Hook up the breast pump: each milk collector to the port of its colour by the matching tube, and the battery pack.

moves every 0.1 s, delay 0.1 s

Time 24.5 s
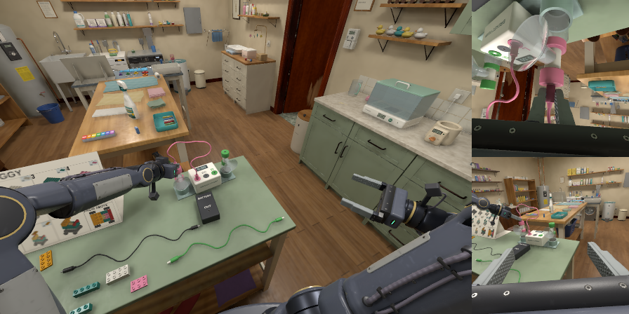C539 R585601342423507563563498578110e584541276 L438626394517554582402500521012e414552281

L499504498
L499501498
L499500498
L499498499
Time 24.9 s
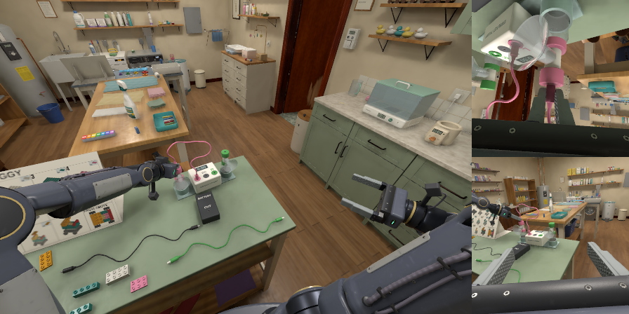C539 R585601342423507563563498578110e584541276 L438626394517555581402500521012e414552281

hold
hold
L500498498
hold
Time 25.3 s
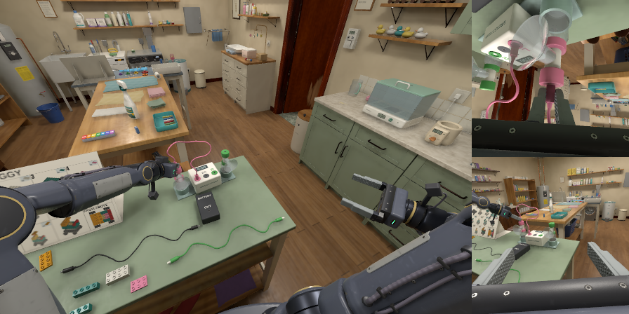C539 R585601342423507563563498578110e584541275 L438626394517556581402500521012e415552281

hold
hold
R488497505500500500460
R474494511500499499460 L499500499500500500518
R460493513500496495460
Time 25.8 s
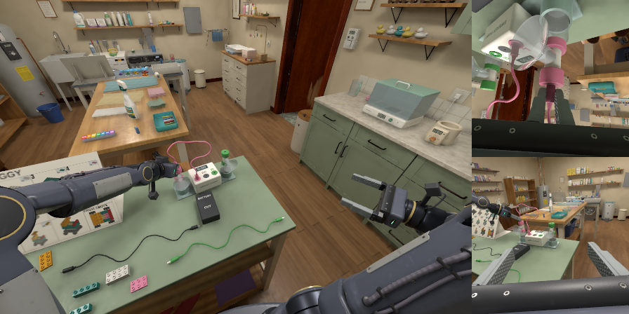C539 R583601343423507563563498578110e583541276 L438626394517556581402500521012e415552280

R452494512499492492460 L499499497
R447496508498489489460 L498492489
R444498503498488488460 L496484482
R445500499499488488473 L494475479
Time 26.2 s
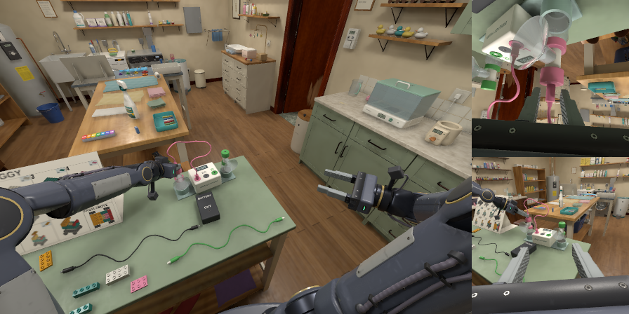C539 R564599348418517554554493584057e573536275 L438625392517556581402500521030e415551279

R444501497499487488500 L494467480
R445503496498487489500 L494458483
R445504494498488489500 L492451483
R444506492499488490500 L489449479
